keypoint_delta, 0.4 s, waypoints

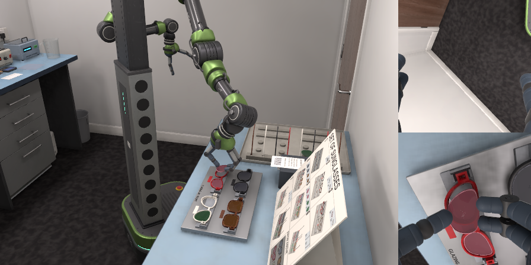R 73 709 1136, 1 100 0, 88 -1 -47, 24, tips 0 -21 129, 12 20 131, -12 21 130. L -105 595 2083, 53 84 8, -82 54 -19, 126, tips 0 75 145, 12 -74 147, -12 -74 147. Base. Camera 1652, -1 44 90, 100 2 0

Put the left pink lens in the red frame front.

R501500501513500492487500506t500504498i500498499m500497499 L500500500 B500500500
